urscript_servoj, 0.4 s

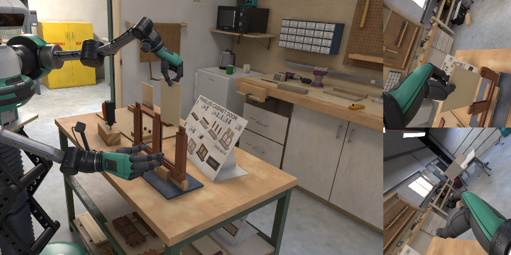R joints 95 54 -125 87 -49 -39 -123, 675 -264 298, 71 71 0, 71 -71 5, 71, tips 15 4 125, 24 90 125, 6 89 125, -10 40 66, -21 39 60. L joints 95 0 -56 41 30 -96 31, 659 92 427, -5 27 -96, -99 -17 0, 0, tips 28 -43 122, 23 -61 127, 5 -49 121, -10 -43 56, -22 -42 51. Torso joints 378. Base. Camera 874 -1052 700, -10 93 -37, 99 13 6
servoj([1.6558, 0.9487, -2.1792, 1.5120, -0.8512, -0.6878, -2.1391]) # right
rq_move(67) # right
set_thumb([0.015, 0.004, 0.125]) # right
set_index([0.024, 0.090, 0.125]) # right
set_middle([0.006, 0.089, 0.125]) # right
set_ring([-0.010, 0.040, 0.066]) # right
set_little([-0.021, 0.039, 0.060]) # right
servoj([1.6663, -0.0031, -0.9768, 0.7147, 0.5151, -1.6709, 0.5463]) # left
rq_move(255) # left
set_thumb([0.028, -0.043, 0.122]) # left
set_index([0.023, -0.061, 0.127]) # left
set_middle([0.005, -0.049, 0.121]) # left
set_ring([-0.010, -0.043, 0.056]) # left
set_little([-0.022, -0.042, 0.051]) # left
set_torso([0.378])
set_base([0.000, 0.000, 0.0000])

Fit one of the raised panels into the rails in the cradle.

servoj([1.6564, 0.9499, -2.1794, 1.5139, -0.8510, -0.6884, -2.1400]) # right
rq_move(68) # right
set_index([0.024, 0.089, 0.125]) # right
servoj([1.6413, 0.0112, -0.9785, 0.7474, 0.5096, -1.6720, 0.5591]) # left
set_thumb([0.023, -0.055, 0.117]) # left
set_index([0.023, -0.052, 0.124]) # left
set_middle([0.005, -0.046, 0.119]) # left
set_ring([-0.010, -0.043, 0.055]) # left
